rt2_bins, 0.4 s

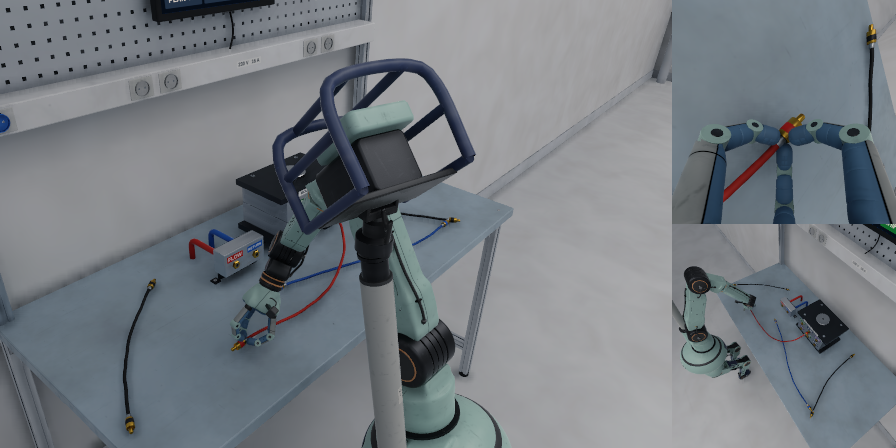R 380 75 42, 10 57 -82, 93 24 28, 11, tips 0 -13 132, 13 7 131, -11 7 132. Base. Camera -363 863 1009, 46 -73 -51, -83 -55 4

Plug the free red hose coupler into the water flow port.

0 128 128 135 128 128 128 255 128 130 127 125 126 126 130 126 127 128 128 128
